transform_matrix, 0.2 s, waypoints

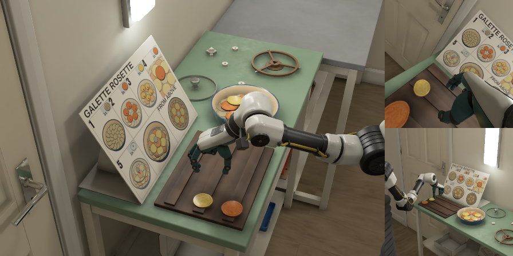R 570 -294 79, -1 0 -100, 96 -28 -1, 59, tips 15 10 125, 24 83 125, 7 84 125, -10 40 66, -21 39 59. Base. Camera 694 721 1033, -6 -78 -63, -100 7 0
matrix: 0.280 0.960 -0.007 0.570 0.960 -0.280 0.005 -0.294 0.003 -0.008 -1.000 0.079; gripper: 0.059; thumb: 0.015 0.010 0.125; index: 0.024 0.083 0.125; middle: 0.007 0.084 0.125; ring: -0.010 0.040 0.066; little: -0.021 0.039 0.059
base: 0.000 0.000 0.000

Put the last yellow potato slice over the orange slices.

matrix: 0.264 0.964 -0.005 0.590 0.964 -0.264 0.001 -0.253 0.000 -0.005 -1.000 0.073; index: 0.024 0.084 0.125
base: 0.000 0.000 0.001
